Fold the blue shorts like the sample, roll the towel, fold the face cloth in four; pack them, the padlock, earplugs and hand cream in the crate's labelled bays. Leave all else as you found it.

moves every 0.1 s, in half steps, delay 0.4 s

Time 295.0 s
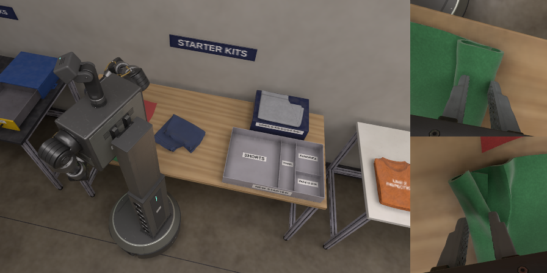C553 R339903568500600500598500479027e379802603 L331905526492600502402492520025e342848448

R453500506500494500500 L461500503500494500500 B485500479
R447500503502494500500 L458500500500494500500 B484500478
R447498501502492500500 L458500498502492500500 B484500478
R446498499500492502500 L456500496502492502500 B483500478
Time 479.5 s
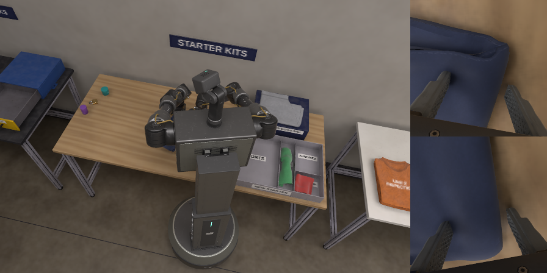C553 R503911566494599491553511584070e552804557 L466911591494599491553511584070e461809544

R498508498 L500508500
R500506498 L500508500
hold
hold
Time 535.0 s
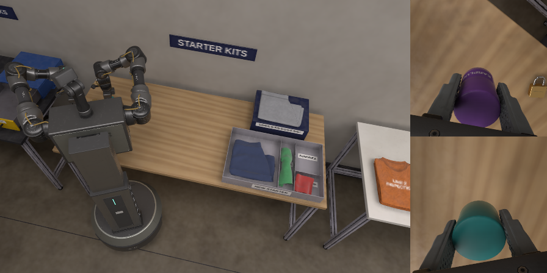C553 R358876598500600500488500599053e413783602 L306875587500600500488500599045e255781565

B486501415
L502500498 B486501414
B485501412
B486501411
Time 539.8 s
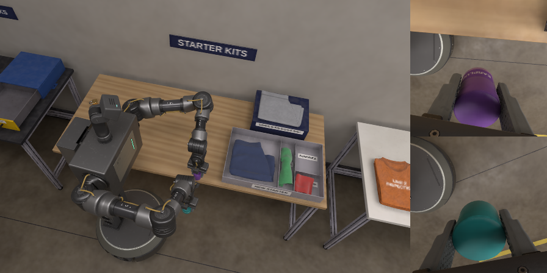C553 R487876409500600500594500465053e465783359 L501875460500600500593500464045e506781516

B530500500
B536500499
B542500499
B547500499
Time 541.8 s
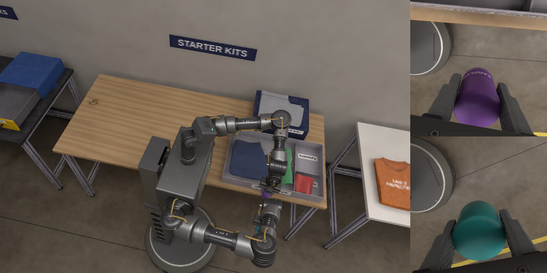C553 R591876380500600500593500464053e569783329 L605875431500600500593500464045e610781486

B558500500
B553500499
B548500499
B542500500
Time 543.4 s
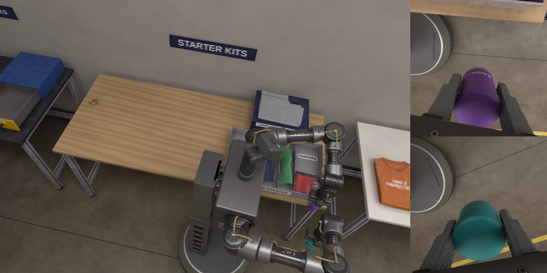C553 R648876364500600500594500465053e626783313 L662875416500600500594500465045e667781470

B524501564
L500500502 B527502569
B529502575
R500500502500498500500 L500500502 B530502580
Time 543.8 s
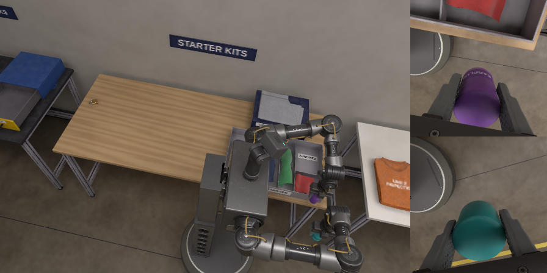C553 R660876376500600500597500477053e641783321 L667875429500600500597500476045e665781482

L500500502500498500500 B531502582
L498498502 B532502585
B533503586
R500498500 B533503587
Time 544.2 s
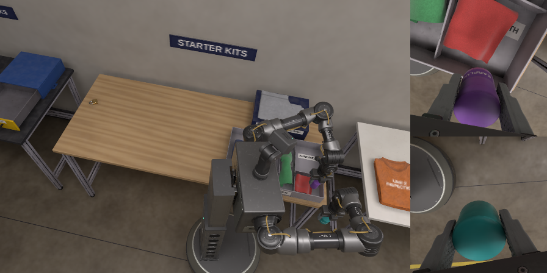C553 R678876404500600500600500500053e675783348 L672875456500600500600500499045e657781510

B532503582
B530502579
B529502575
B527502570
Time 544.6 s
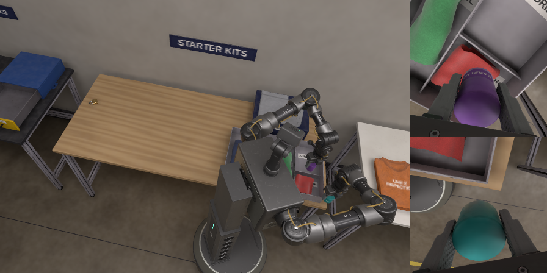C553 R689876436500600500597500525053e700783382 L671875486500600500597500525045e643781534

B525502564
B521502557
B518501548
R499498496 B515501540
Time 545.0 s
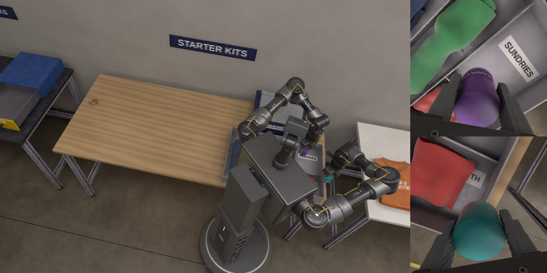C553 R692876466500600500589500545053e715783415 L664875511500600500589500545045e627781552

L501498496 B512501530
R501498496 B508501521
B504501510
R501498496 L501498496500502500500
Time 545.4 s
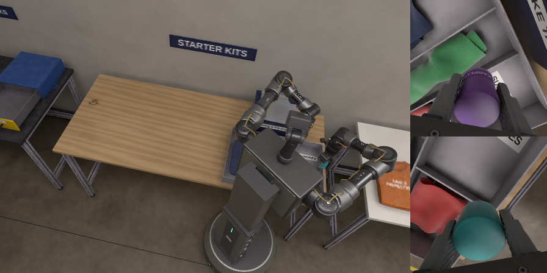C553 R691876486500600500582500558053e720783439 L656875526500600500582500558045e613781562

hold
L501498496
R500500500500502500500
hold
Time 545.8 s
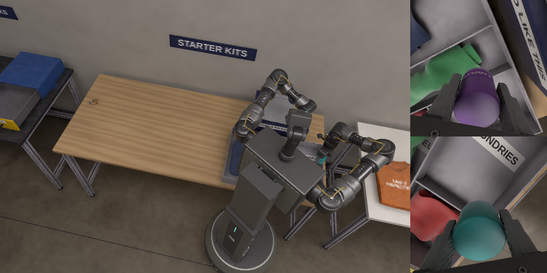C553 R690876491500600499579500561053e721783445 L654875530500600500580500561045e610781564

hold
hold
hold
R495522507 B500500500
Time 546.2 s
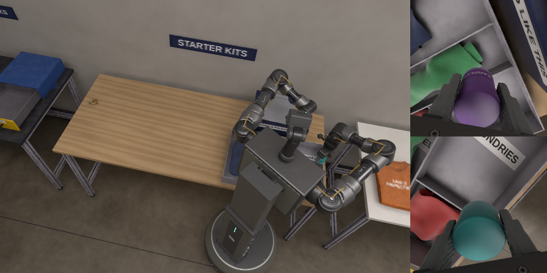C553 R690876491500600500580500560053e721783445 L654875530500600500580500560045e610781563

R492546515
R491560519
R494558517
R494558513
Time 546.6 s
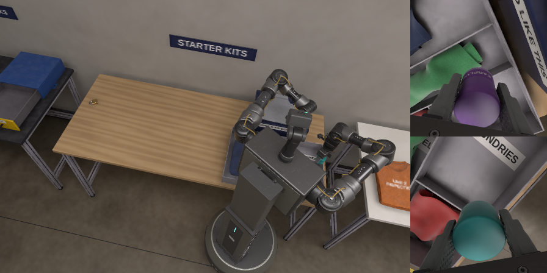C553 R690877491500600500580500560053e721784446 L654875530500600500580500560045e610781564

R495558509
R497558506
R498560502
R500560500
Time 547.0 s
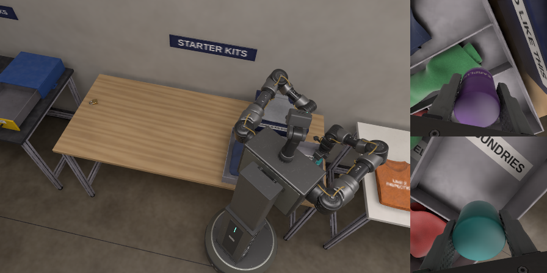C553 R688890495500600499580501560053e719793450 L654875530500600500580500560045e610781564

R500556500
R502536498
hold
hold
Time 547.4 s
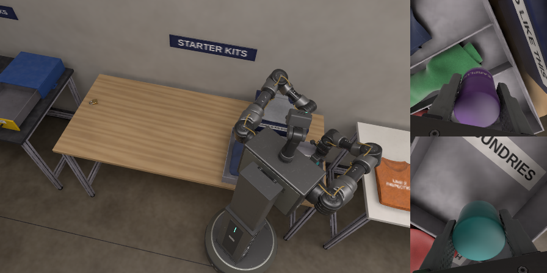C553 R688901496500600499580500560053e718800452 L654875530500600500580500560045e610781564

R498498500
hold
hold
hold
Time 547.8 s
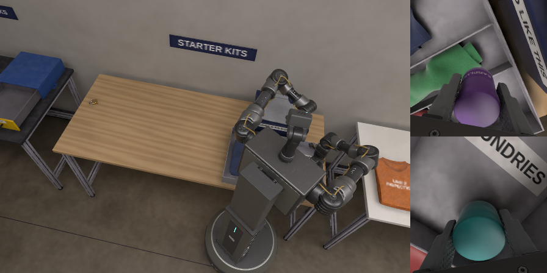C553 R688907495500600500580500560053e717806452 L654875530500600500580500560045e610781564

R502498500
hold
hold
R500500498
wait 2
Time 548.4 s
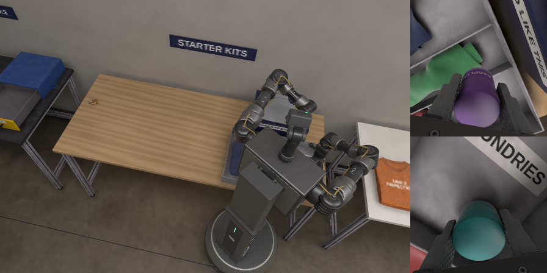C553 R688907495500600500580500560053e717806452 L654875530500600500580500560045e610781564

R500502500
R500504500
R500506500
R498506500
R498506500
R500506500
R500506500
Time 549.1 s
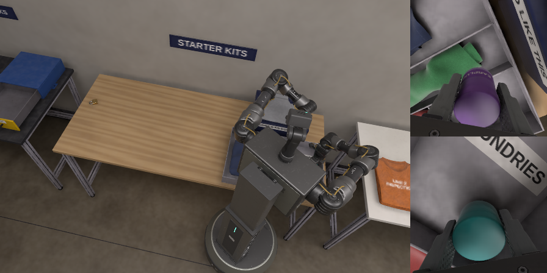C553 R689907495500600500580500560053e717806452 L654875530500600500580500560045e610781564

R500508500
R500508500
R500500500
hold
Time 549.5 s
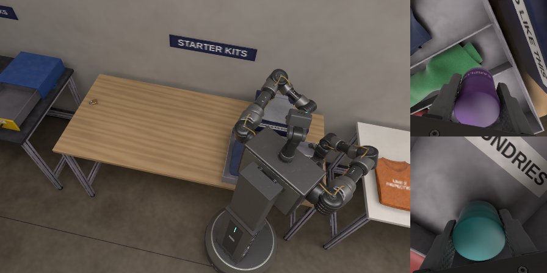C553 R689909495500600500580500560053e717807453 L654875530500600500580500560045e610781564

hold
hold
hold
hold
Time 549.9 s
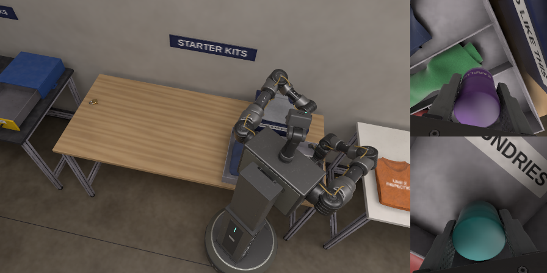C553 R688909495500600500580500560053e717808453 L654875530500600500580500560045e610781564

R500500500500500500515
hold
hold
hold
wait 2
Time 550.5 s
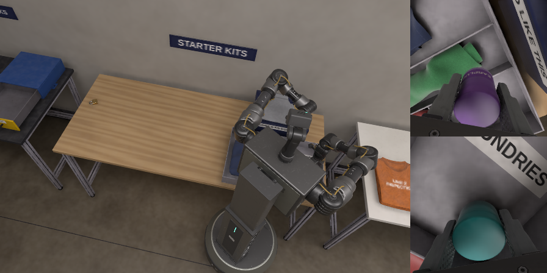C553 R688909495500600500580500560053e717808453 L654875530500600500580500560045e610781564

R500490498
R500468498
R500448500
R500438500
R500438500
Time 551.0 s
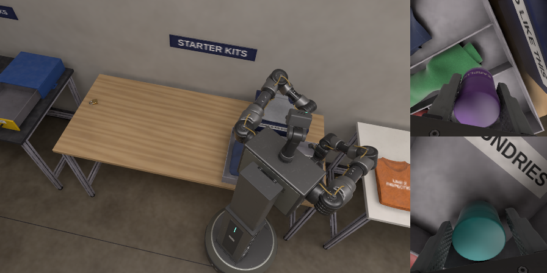C553 R688909495500600500580500560068e717808453 L654875530500600500580500560045e610781564

R500438500
R498448500
R500470500
hold
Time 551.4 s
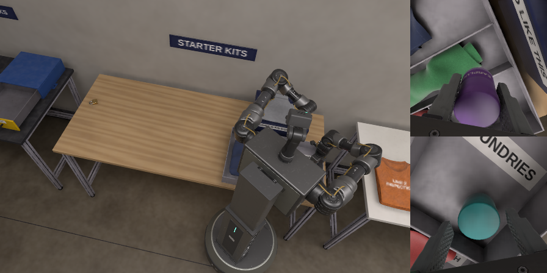C553 R689899495500600500580500560068e718801452 L654875530500600500580500560045e610781564

hold
hold
hold
R508474483
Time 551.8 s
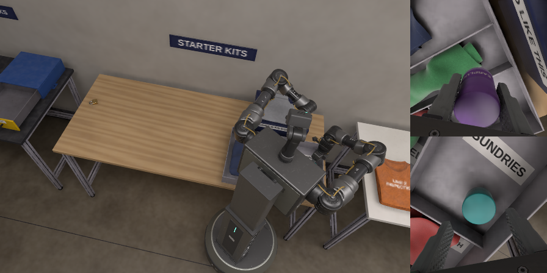C553 R689890495500600500580500560068e719794450 L654875530500600500580500560045e610781564

R519448466 L504500499
R526438453 L528502490
R527450449 L551506481
R534460444 L565510478
R540470439 L565514480
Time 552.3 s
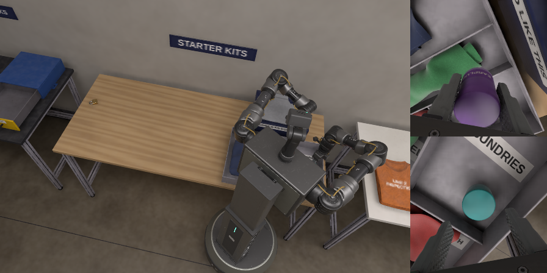C553 R690885492500600500580500560068e721790447 L655875530500600500580500560045e610781563

R543480435 L559520482
R541486437e529482433 L553526483
R526492459 L544536486
L538544489
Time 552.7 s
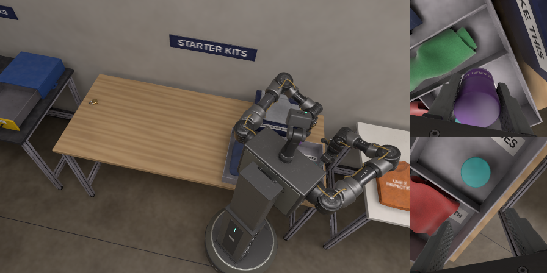C553 R697877481500600500580500560068e728784435 L666877526500600500580500560045e620784557

L527554494
L519558496
L512562498e516538488
L506564499
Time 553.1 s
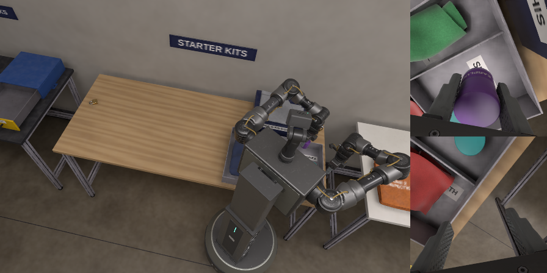C553 R703875472500600500580500560068e732781426 L676884523500600500580500560045e628790551

L502562498
L498560498
L500538502
hold
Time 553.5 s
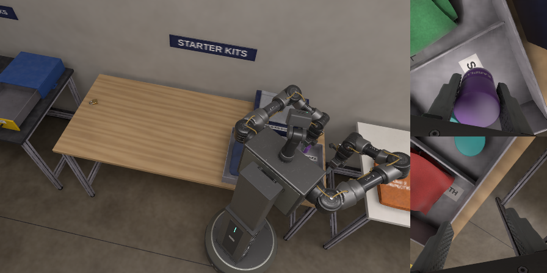C553 R703875473500600500580500560068e732781426 L679897523500600500580500560045e631798548

hold
hold
hold
hold
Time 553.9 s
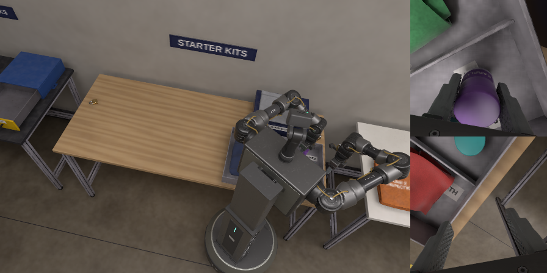C553 R703875473500600500580500560068e732781426 L679905523500600500580500560045e632804547

R500500500
hold
hold
L500500498
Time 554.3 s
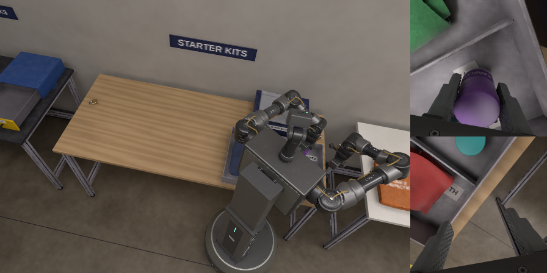C553 R703875473500600500580500560068e732781426 L679905523500600500580500560045e632804547

L500504498
L500506500
L500508500
L500506500
L500508500
L500506500
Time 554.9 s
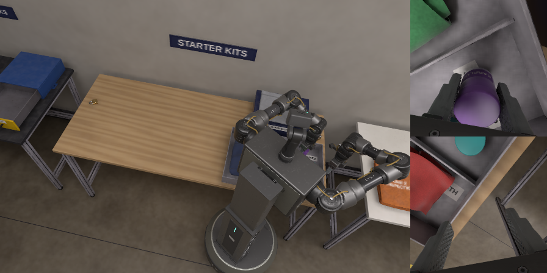C553 R703875473500600500580500560068e732781426 L679906523500600500580500560045e632805547

L500508500
L500506500
L500500500
hold
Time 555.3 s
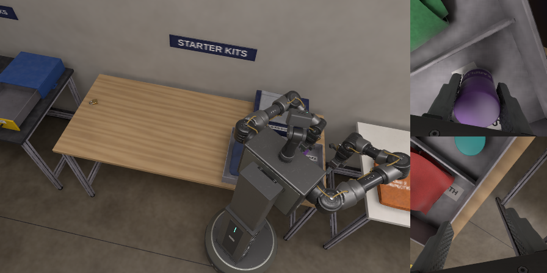C553 R703875473500600500580500560068e732781426 L679907523500600500580500560045e632806546

L500500500
hold
hold
hold
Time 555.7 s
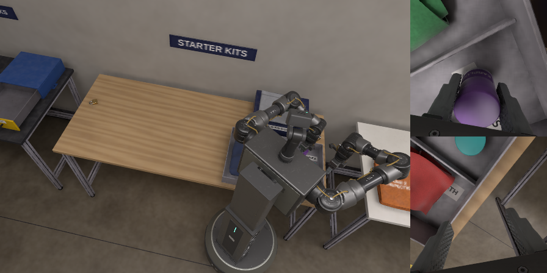C553 R703875473500600500580500560068e732781426 L679907523500600500580500560045e632806546

L500500500500500500515
hold
hold
hold
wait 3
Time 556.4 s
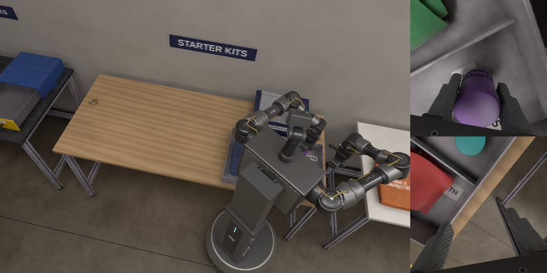C553 R703875473500600500580500560068e732781426 L679907523500600500580500560053e632806546

hold
L498494500
L498476500
L500456500
L500446500
L500446500
L500446500
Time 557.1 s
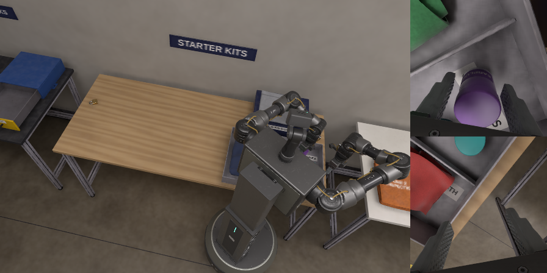C553 R703875473500600500580500560068e732781426 L679906523500600500580500560060e632805547

L496442499
L484428498
L466418497e473436521
L449422503
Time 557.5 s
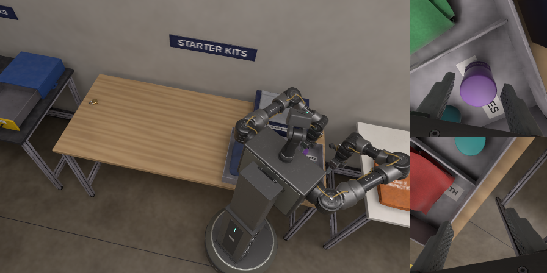C553 R703875473500600500580500560068e732781426 L679896523500600500580500560060e631797548

L432436507
L418456511e442452541
L409474516e438452538
L397488518e429470545
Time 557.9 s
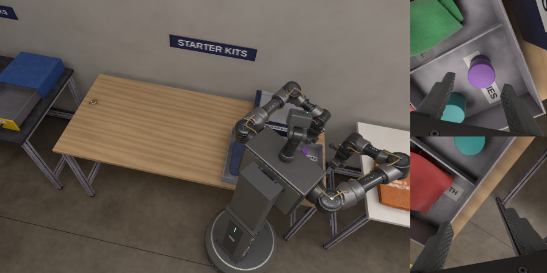C553 R703875473500600500580500560068e732781426 L675881522501600500580499560060e626786552

L401494517e432486543
L436498512
L475500505
hold
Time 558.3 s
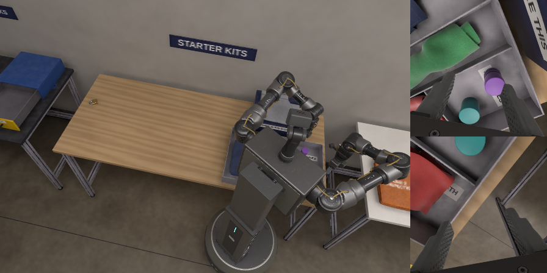C553 R703875473500600500580500560068e732781426 L661873524501600500580499560060e616779558

hold
hold
hold
hold
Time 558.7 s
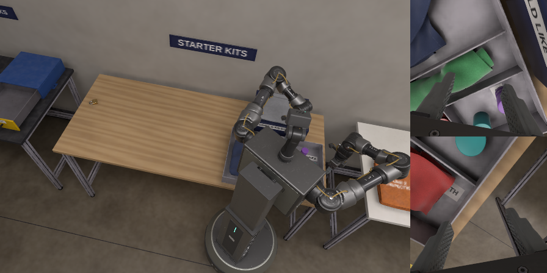C553 R702875473500600500580500560068e732781426 L647872527501600500580499560060e607777564

L498500500
hold
L500500500
hold
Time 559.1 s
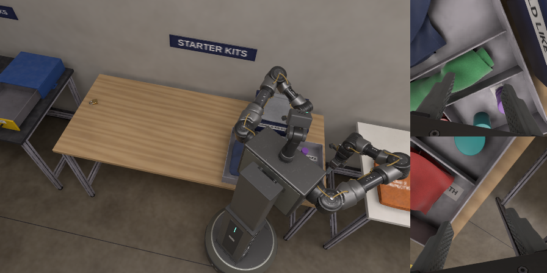C553 R703875473500600500580500560068e732781426 L647872527500600500580500560060e607777564

hold
hold
B500500503
B499500509
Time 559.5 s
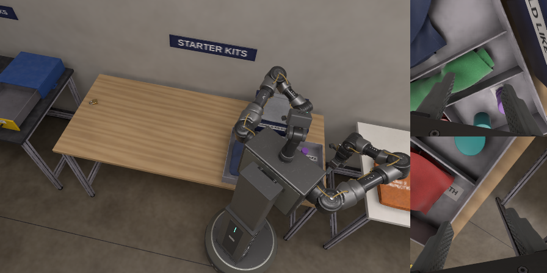C553 R703875473500600500580500560068e732781426 L647872527500600500580500560060e607777564

B498500519
B496500530
L496500501500498500500 B495500540
R496498503 B494500548
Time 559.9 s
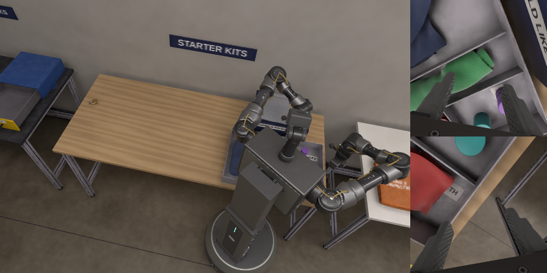C553 R702875473500600500580500561068e732781427 L646872527500600500580500560060e606777565

L496500501 B494500556
B493500563
B492499571
B491499576
